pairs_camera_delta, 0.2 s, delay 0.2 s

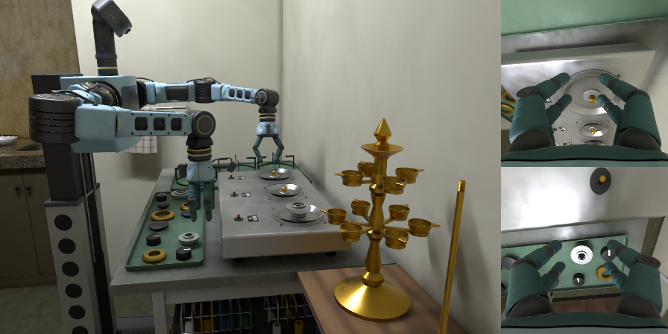R -121 110 943, 3 97 24, 1 24 -97, 62, tips 19 -39 131, 19 39 131, -19 39 131, -19 -39 131. L 65 -31 1356, 2 100 6, 100 -2 1, 40, tips 19 28 131, 19 -28 131, -19 -28 131, -19 28 131. Base. Camera 1302, -2 -97 -25

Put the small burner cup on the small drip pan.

R: position x=-42 y=+43 z=+12 rotation rx=+0.3 ry=-1.6 rz=+0.3 grip=+1 thumb thumb_x=+0 thumb_y=+0 thumb_z=+0 index index_x=+0 index_y=+1 index_z=+0 middle middle_x=+0 middle_y=+0 middle_z=+0 ring ring_x=+0 ring_y=-1 ring_z=+0 | L: position x=+0 y=+0 z=+0 rotation rx=+0.0 ry=+0.0 rz=-0.1 grip=+1 thumb thumb_x=+0 thumb_y=+0 thumb_z=+0 index index_x=+0 index_y=+0 index_z=+0 middle middle_x=+0 middle_y=-1 middle_z=+0 ring ring_x=+0 ring_y=+0 ring_z=+0 | base forward=+0 left=+0 turn_left=+0.0
